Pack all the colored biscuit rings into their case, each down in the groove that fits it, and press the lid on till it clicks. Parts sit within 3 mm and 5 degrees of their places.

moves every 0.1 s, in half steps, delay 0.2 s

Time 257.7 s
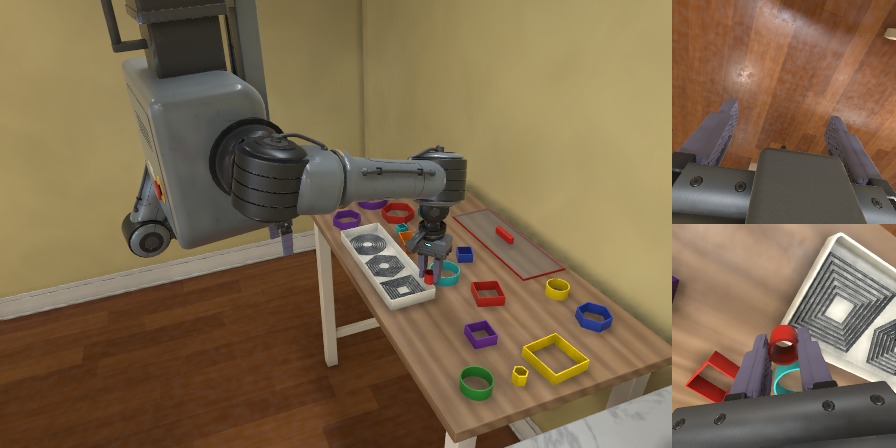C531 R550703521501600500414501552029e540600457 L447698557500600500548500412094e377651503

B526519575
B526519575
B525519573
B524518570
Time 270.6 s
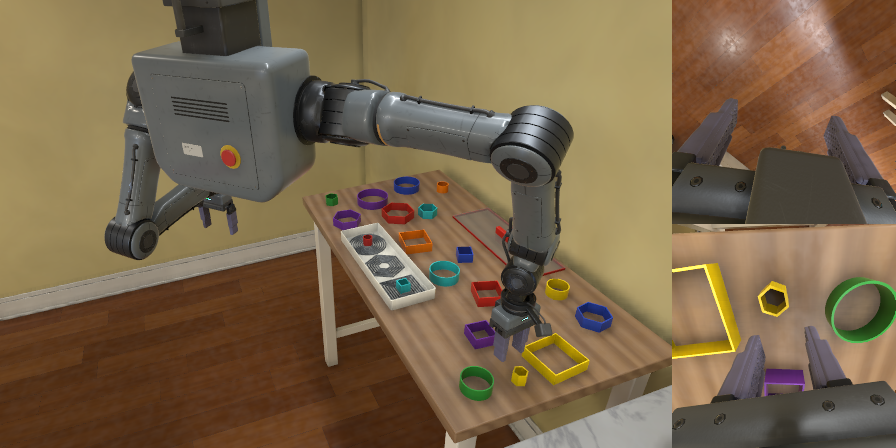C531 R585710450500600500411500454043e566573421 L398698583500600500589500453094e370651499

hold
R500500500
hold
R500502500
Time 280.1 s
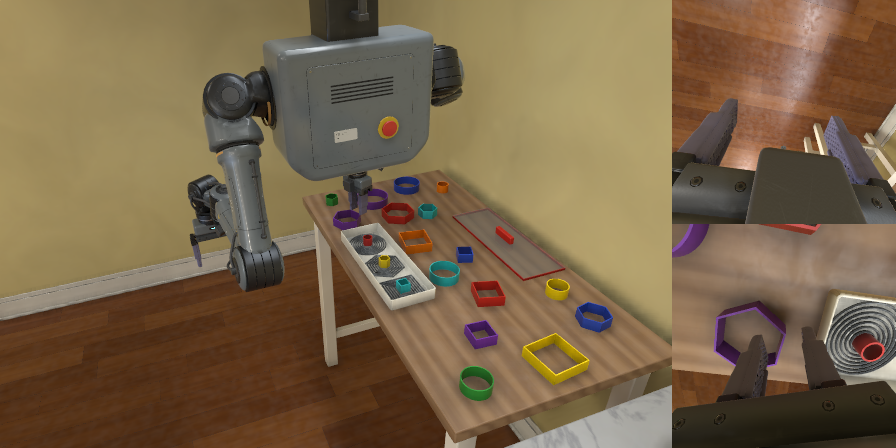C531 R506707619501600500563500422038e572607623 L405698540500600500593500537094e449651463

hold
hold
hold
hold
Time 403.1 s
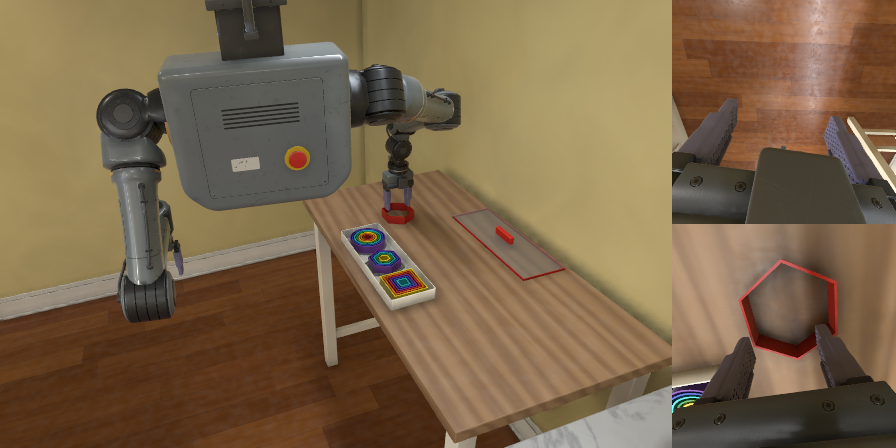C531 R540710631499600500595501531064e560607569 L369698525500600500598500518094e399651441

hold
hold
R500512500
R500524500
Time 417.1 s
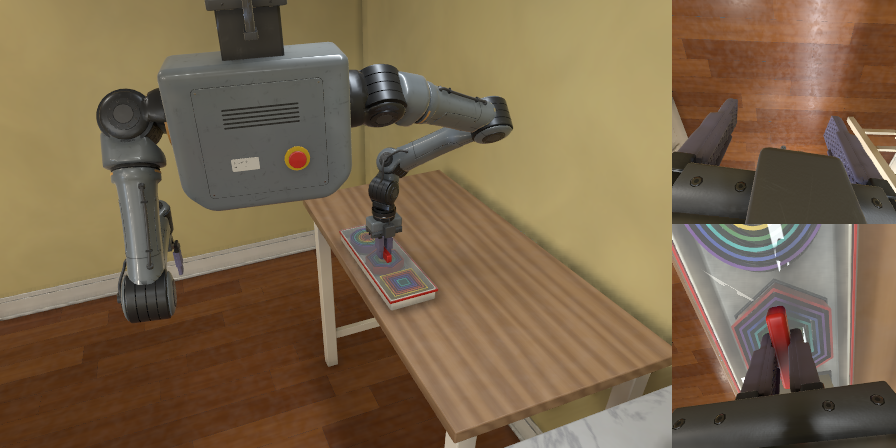C531 R523713559500600500594500533015e586605542 L369698525500600500598500518094e399651441

hold
hold
R500498500500500500525
hold
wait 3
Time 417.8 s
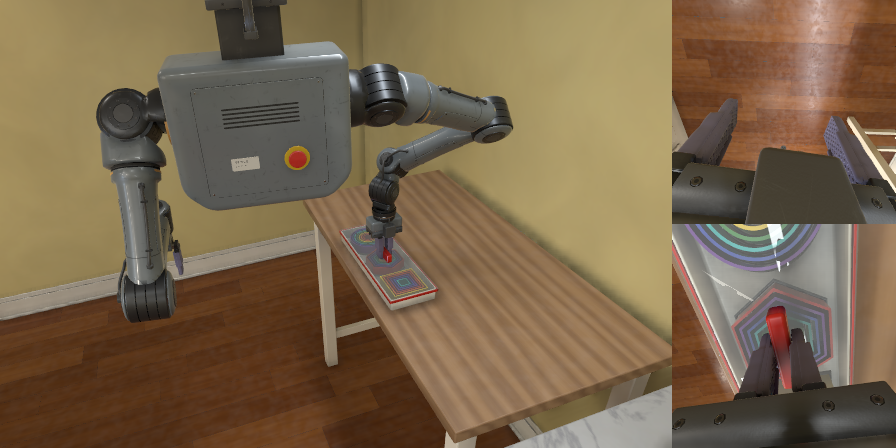C531 R523713559500600500594500533025e586605542 L369698525500600500598500518094e399651441

hold
R500496500500500500540
R500482500500500500540
R502462501500500500540
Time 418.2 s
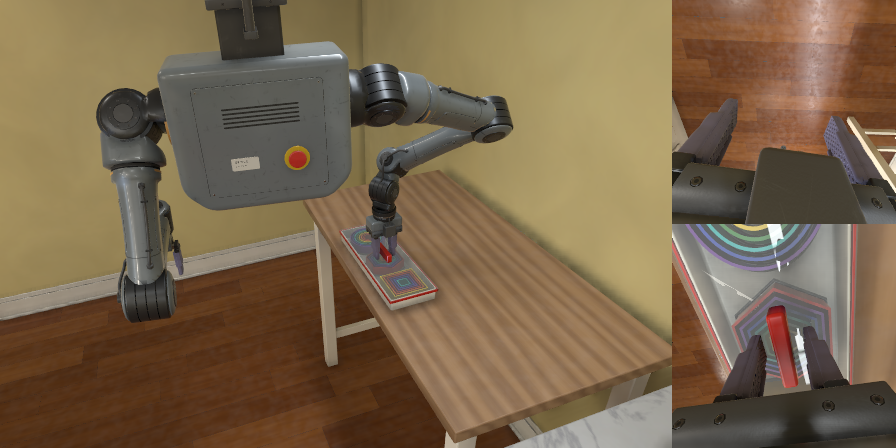C531 R523713559500600500594500533047e586605542 L369698525500600500598500518094e399651441

R502440501
R500424500
R500418500
R501422498
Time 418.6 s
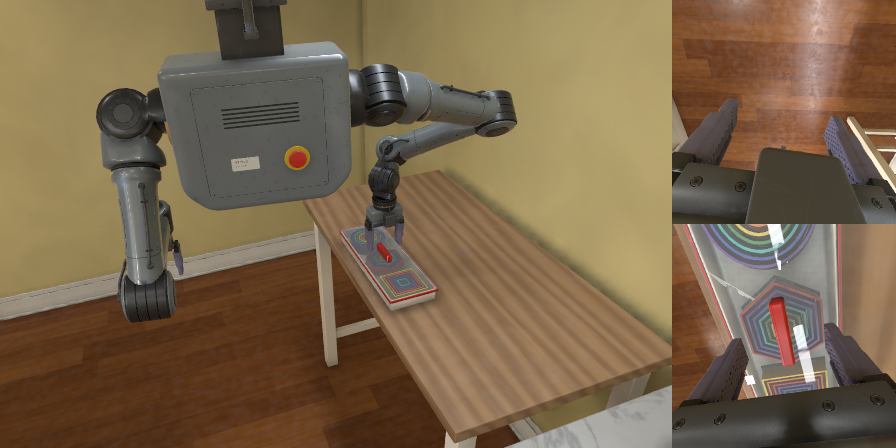C531 R523702559500600500594500533080e588601542 L369698525500600500598500518094e399651441

R500440500
R500460500
R500480500
hold
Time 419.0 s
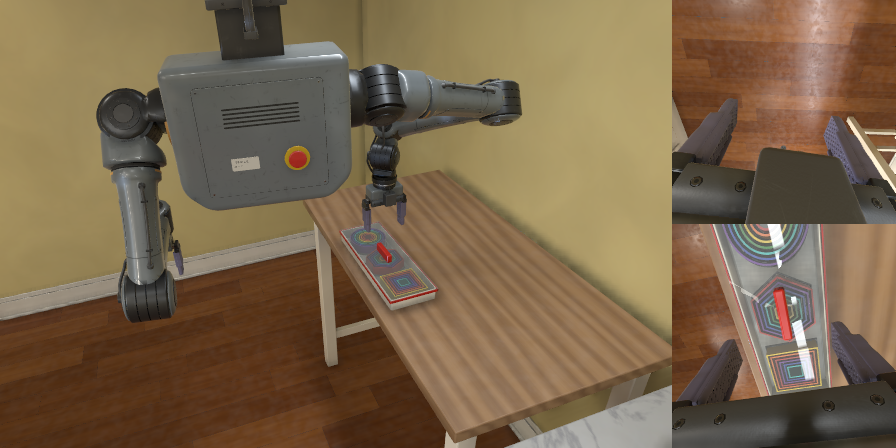C531 R523687559500600500594500533094e590594541 L369698525500600500598500518094e399651441

hold
hold
hold
hold
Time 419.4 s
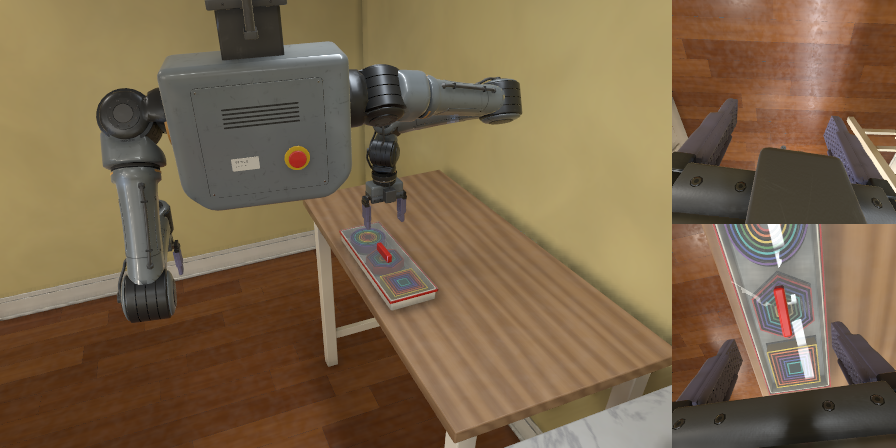C531 R523685559500600500594500533094e590594541 L369698525500600500598500518094e399651441

hold
hold
hold
hold
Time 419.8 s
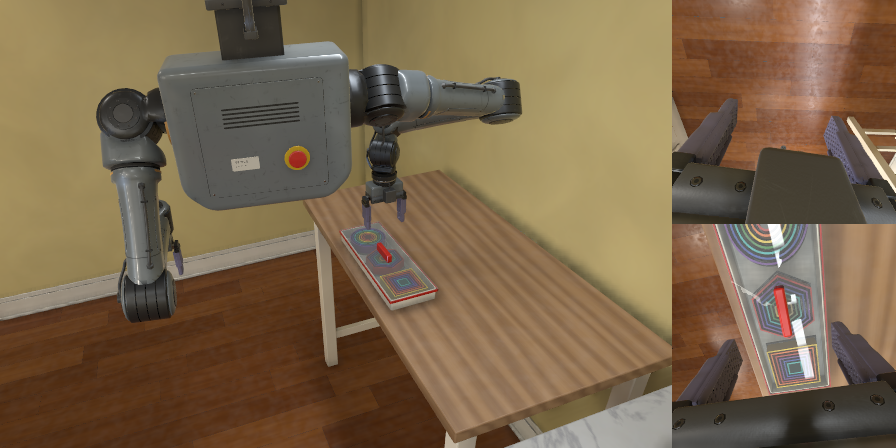C531 R523685559500600500594500533094e590594541 L369698525500600500598500518094e399651441

hold
hold
hold
hold
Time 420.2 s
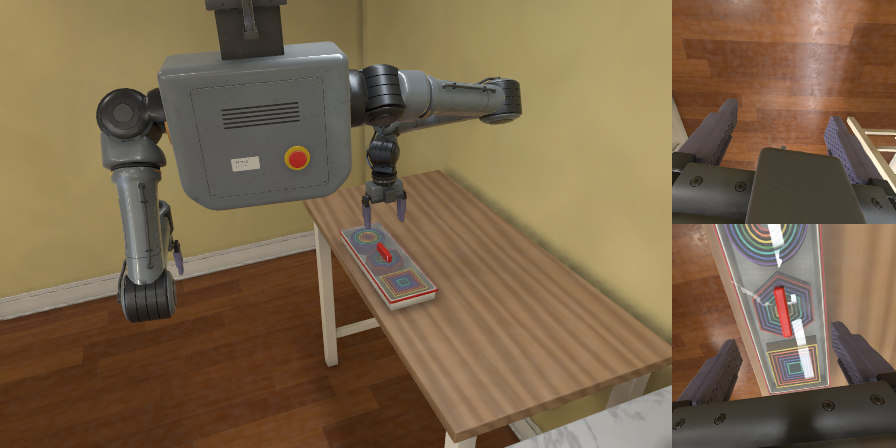C531 R523685559500600500594500533094e590594541 L369698525500600500598500518094e399651441

done
